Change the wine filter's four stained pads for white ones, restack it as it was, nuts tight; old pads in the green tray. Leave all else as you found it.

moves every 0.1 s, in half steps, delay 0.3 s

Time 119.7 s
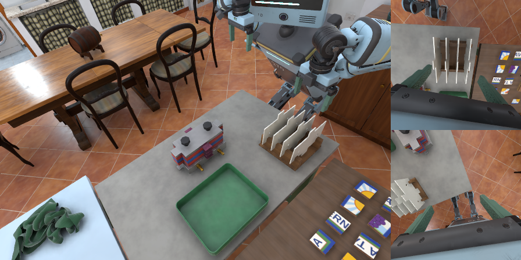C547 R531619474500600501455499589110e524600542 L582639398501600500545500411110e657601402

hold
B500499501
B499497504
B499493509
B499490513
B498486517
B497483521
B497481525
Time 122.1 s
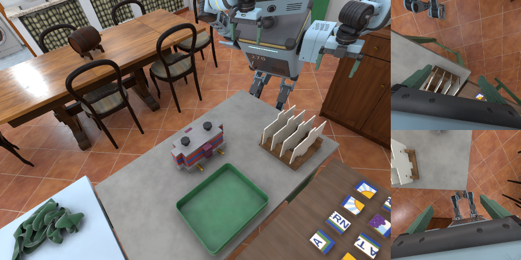C547 R539619482500600501418499557110e499600538 L620639440500600500582500443110e684601482

B496464546
B496466544
B496468541
B496470538
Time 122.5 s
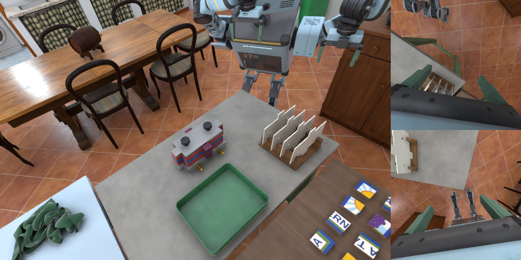C547 R540619485499600501410499544110e493600535 L626639455500600500589500455110e684601506

B497473535
B497475532
B497478529
B497481525
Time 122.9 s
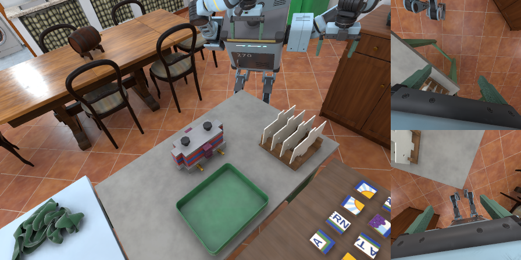C547 R541619488499600501406499533110e488600532 L630639469500600500594500467110e682601525

B498484521
B498487517
B499490513
B499493508
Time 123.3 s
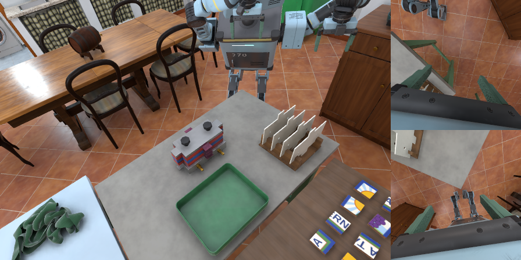C547 R541619490499600501403499525110e485600529 L632639478500600500597500475110e679601538

B499497504
hold
hold
hold
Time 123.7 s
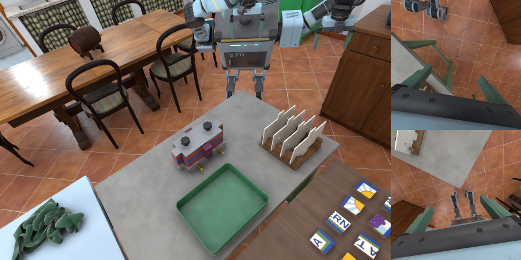C547 R541619491499600501402499521110e484600528 L632639482500600501598500478110e677601542

hold
hold
hold
hold
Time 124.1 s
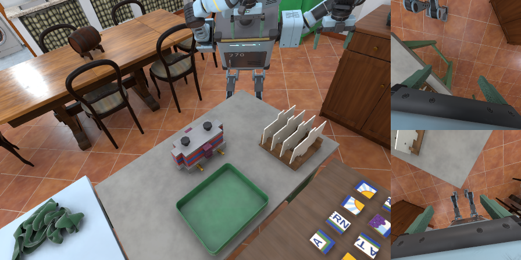C547 R541619491499600501402499521110e484600528 L633639482500600501598500478110e677601542

hold
B501498501
B502495503
B504493504
B505491505
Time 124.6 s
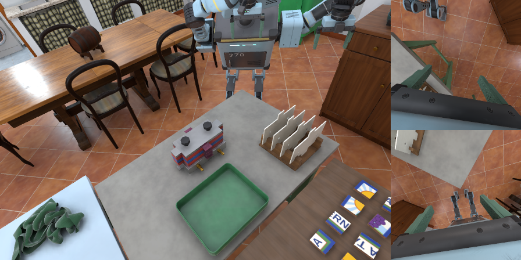C547 R541619491499600501402499521110e484600528 L633639482500600501598500478110e677601542

B506489506
B507486508
B508484509
B509482510
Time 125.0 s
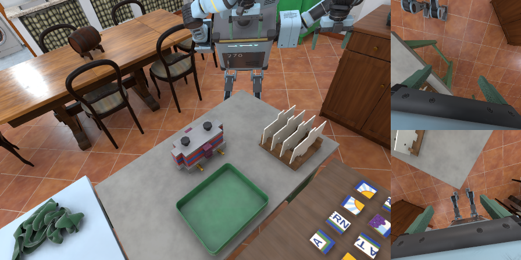C547 R539619489499600501402499520110e481600526 L630639482500600501598500480110e674601543

B510481511
B511479512
B512477513
B513475515
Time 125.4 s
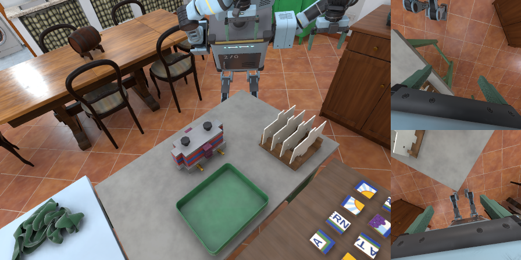C547 R533619486499600500401499517110e475600521 L625639482500600501599500483110e667601544

B515473516
B515471516
B516470517
B517469518
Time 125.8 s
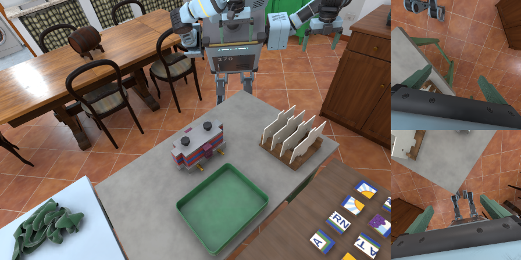C547 R527619482499600500401499512110e466600514 L618639482500600500599500487110e657601546

B517467519
B518466519
B519465520
B519464520
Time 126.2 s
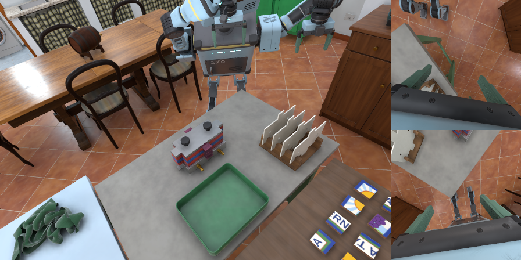C547 R518619476499600500400499507110e456600505 L610639481500600501600500493110e645601547

B519463521
B520463522
B521462522
B521461522
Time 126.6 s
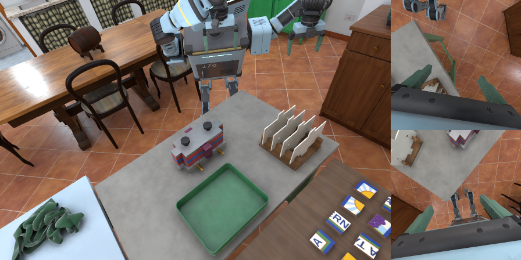C547 R508619468499600500400499501110e445600493 L600639479500600501600500499110e631601547

B521461523
B521460523
B521460523
B521460523
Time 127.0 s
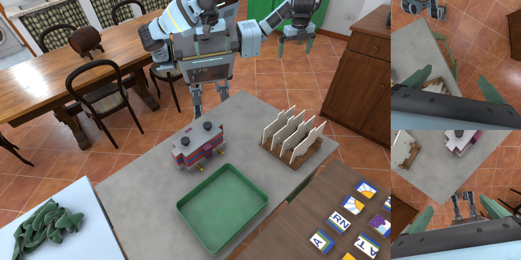C547 R499619460499600500400499494110e434600480 L589639476500600501600500506110e616601547

B521460523
B521461522
B521461522
B521462522
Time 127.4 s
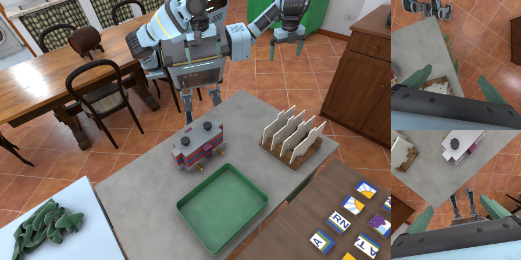C547 R490619450499600500401499487110e423600466 L578639473500600501599500513110e600601545

B520463522
B520463521
B519463521
B519464520
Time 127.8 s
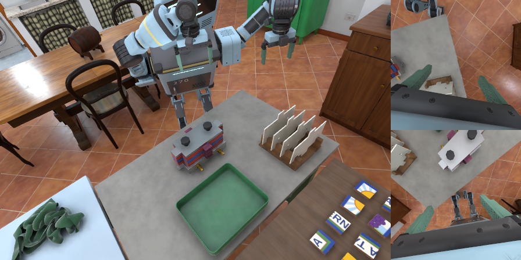C547 R481619440499600500402499480110e414600451 L569639469500600501598500520110e585601542

B519466520
B518467519
B517468518
B516470517
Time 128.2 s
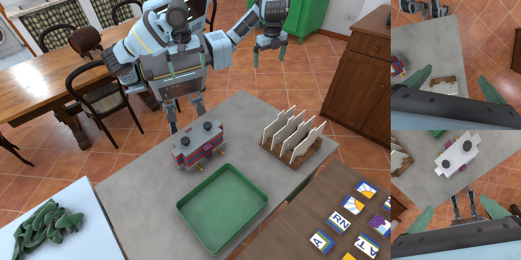C547 R474619431499600500403499474110e407600437 L559639465500600501597500526110e572601539

B515471517
B514473516
B513475515
B512476513
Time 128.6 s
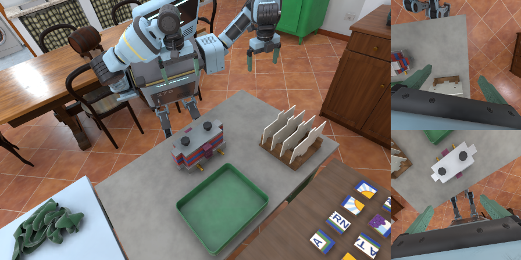C547 R469619422499600500405499469110e401600425 L552639461500600501595500531110e560601535

B512478512
B511480511
B509482511
B508484510
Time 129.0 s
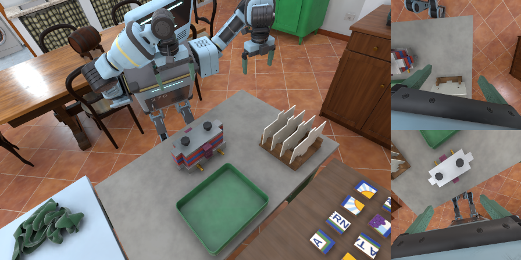C547 R465619415499600500406499465110e397600415 L546639457500600501594500535110e551601532

B507486508
B506488506
B505490505
B504493504
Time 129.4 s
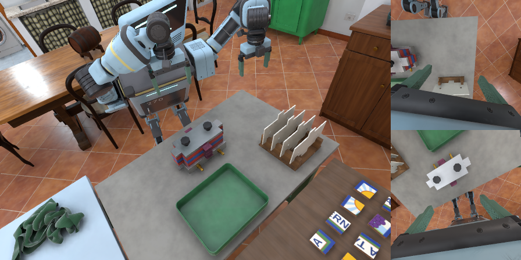C547 R462619410499600500407499462110e394600409 L542639455500600501593500537110e545601530

B503495503
B502497502
hold
hold
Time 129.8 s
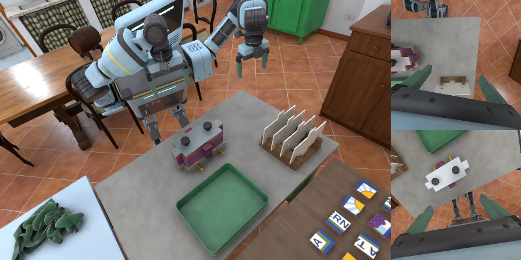C547 R461619408499600500408499461110e393600405 L541639453500600501592500539110e542601528

hold
R500498500 L500498500
R499486502e500486504 L500486500e499490502
R499470502e497470508 L499470502e501474503
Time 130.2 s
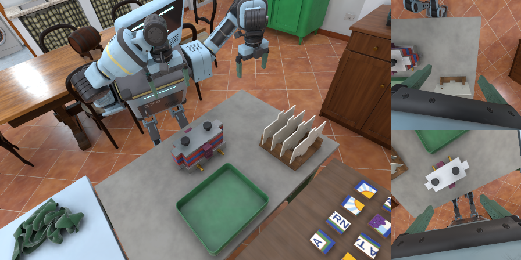C547 R461619408499600500408499461110e393600405 L541639453500600501592500539110e542601528

R499456502498500499500e498456511 L499458502498500499500e498462503
R499450502e502454515 L499450502e494456501
R500452500e503458514 L500450500e496458500
R502454501e504458512 L500454500e496458500
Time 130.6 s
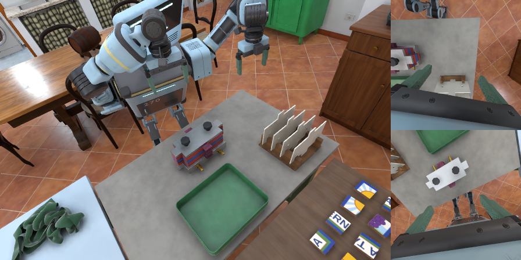C547 R461613408500600500408499461110e393594407 L541633454500600500592500539110e542596529

R502460501e502460508 L500462500e497460501
R500462500e500460507 L500462500e497460501
R499460497e499460509 L500458500e497458501
R499462497e500460507 L500460500e497458501
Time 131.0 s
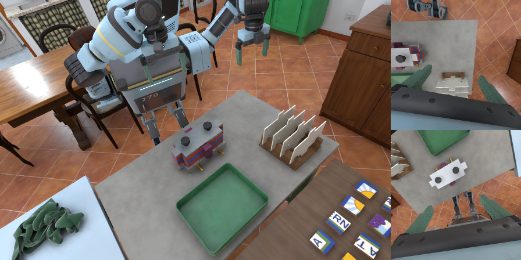C547 R461602408499600499408499461110e393584410 L540622454500600500592500539110e541587529

R501468498e500462504 L501468498e500460500
R501478498e496468500 L502478497e503464499
R502492497502500501500e498484496 L502494497502500501500e504482498
hold
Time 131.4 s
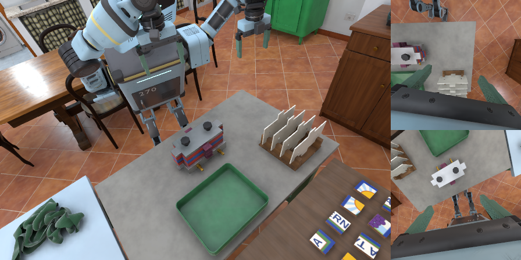C547 R461594408499600499408499461110e393576411 L540614454500600500592500539110e540578529

R501502498
hold
hold
hold
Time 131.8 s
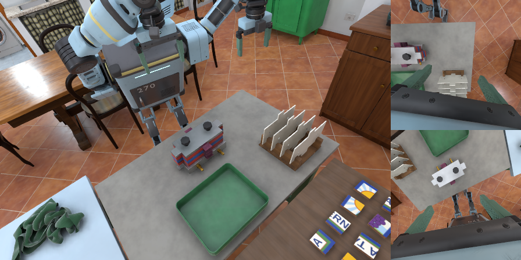C547 R461594407499600500408499461110e393574410 L541614453500600501592500539110e541575528

hold
L505500503
L511500509498502499500
L516502512497504498500e499506516
L519504514497506498500e499506521
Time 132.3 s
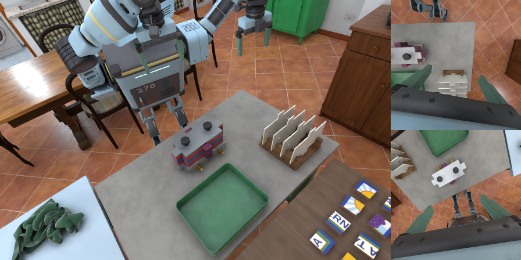C547 R461593407499600500408499461110e393574411 L541613453500600501592500539110e541575529

L524506517498508496500e502510523
L530508521496508495500e505514526
L535510524495510497500e504516531
L537512528495512497500e503518533
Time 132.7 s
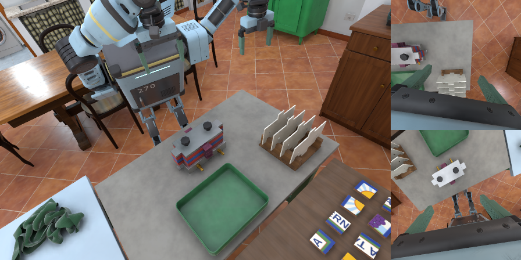C547 R461593408499600500408499461110e393574411 L545614456501600499593499535110e541577533

L539516529496514495500e504522535
L538520530496516495500e506528536
L538524530496518495500e507532537
L538528530496520495500e508536536
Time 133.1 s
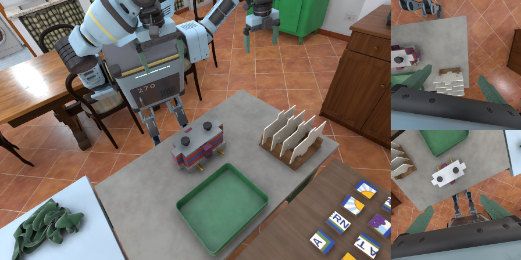C547 R461593408499600500408499461110e393574411 L552616462504600495596498528110e542582540

L539534529495524492500e508540536
L536538525495526492500e510542534
L531540522497528493500e511546528
L527546517497532493500e511548523
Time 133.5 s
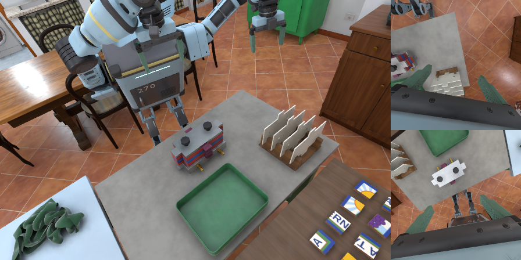C547 R461593408499600500408499461110e393574411 L561622469506599490599495514110e544590548

L524550510497536493500e513552520
L521548504498538492500e515554514
L515550495496542491500e515552507
L509552485497544489500e516552501
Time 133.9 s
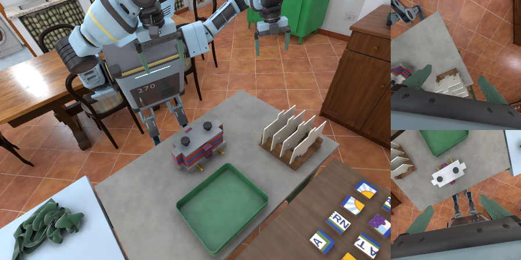C547 R461593408499600500408499461110e393574411 L567632473508599485599490491110e547601554

L504550479498546487500e519554493
L499546471498550487500e519554488
L494542464498552485500e519548481
L490538459499552483500e519546477
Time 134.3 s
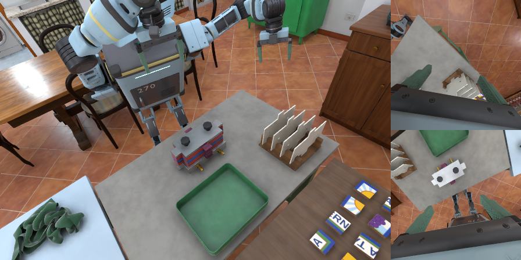C547 R461593408499600500408499461110e393574411 L571643472510598480590483460110e550613554

L484532453500554481500e519538469
L480526448499556478500e519532469
L479520447499556476500e517524466
L477512446500554474500e516520463
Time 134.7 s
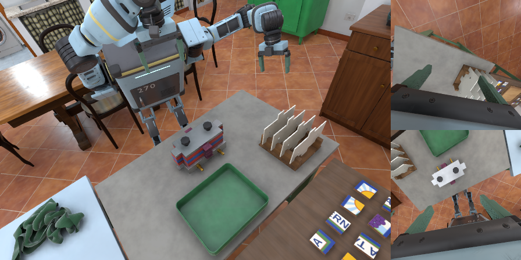C547 R461593408499600500408499461110e393574411 L569652463512596475565473429110e555623549

L474510444501554472500e515516457
L473504445501554472500e514512459
Re497498501 L473498448502552471500e511504460
L474496451502548471500e511500460
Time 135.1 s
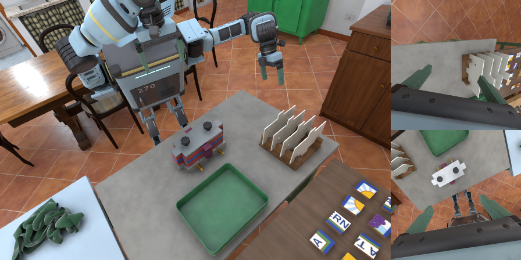C547 R461593408499600500408499461110e393574411 L565657451518593469524465409110e558627541

Re499500502 L470488449502552466500e509492459
L472488454503546469500e508488460
Re500502500 L476488462502540471500e505486470
L477486465503538472500e502486471
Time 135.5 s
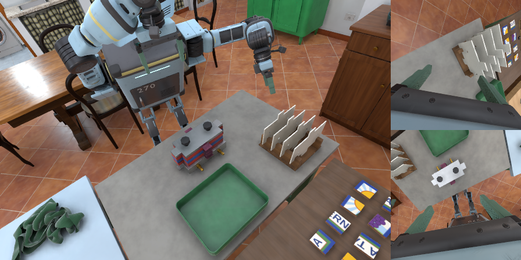C547 R461593408499600500408499461110e393573411 L559656440525589462480467408110e561627532

Re500502500 L478484470503534472500e502484473
L481486474502532473500e499482478
L483486478503528476500e500484481
L487488480504524479500e500486481
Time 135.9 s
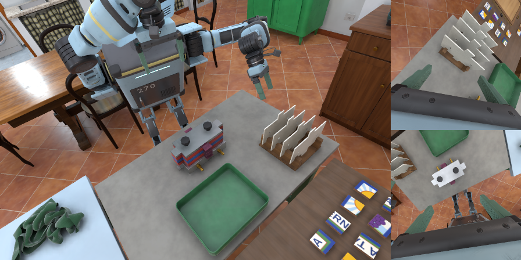C547 R461593408499600500408499461110e393574411 L554653431532584456447478418110e562624525

L487490483503520480500e499486483
L490490486502516485500e498486487
L492490490503514488500
L494494494502510489500
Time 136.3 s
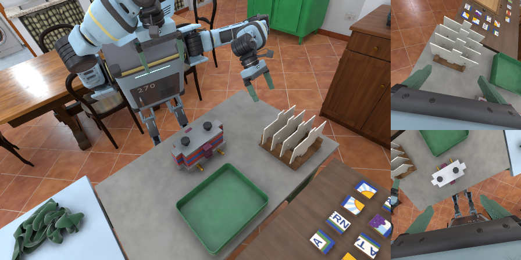C547 R461593408499600500408499461110e393574411 L551651426537579452428491431110e562621521

L496496495500506493500
hold
hold
hold
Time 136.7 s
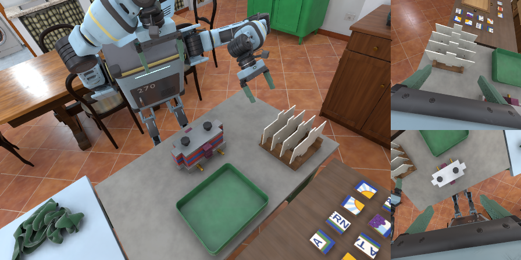C547 R461593408499600500408499461110e393574411 L549649424540577450422500438110e562619519

hold
R501502503501500498500
R506502506502502497500
R510502511505504496500
R516504517509504494500
R520506522511506490500e494498499
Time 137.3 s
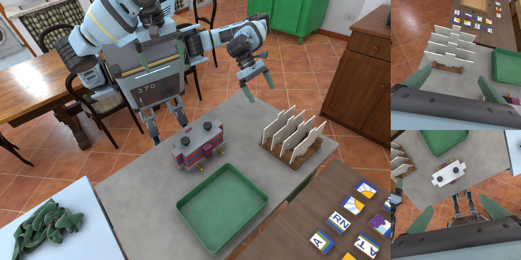C547 R461593408500600501408500461110e393574411 L549649424540576449421500438110e562619519

R524508526514510490500e490496501
R525506532517512487500e492498497
R530506539520514487500e493502496
R532504543523516486500e493502496
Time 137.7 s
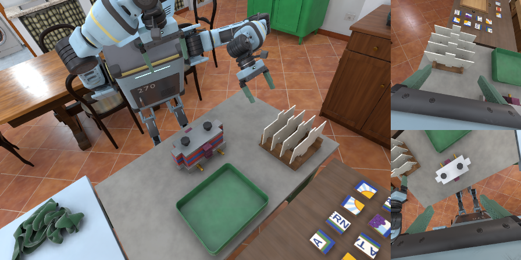C547 R465594412506600507406508466110e392574410 L549649424540577449421500438110e562619519

R533502549527518486500e493502496
R535498554534522486500e491502495
R537492558539524486500e490502494
R537488558542528489500e490500494
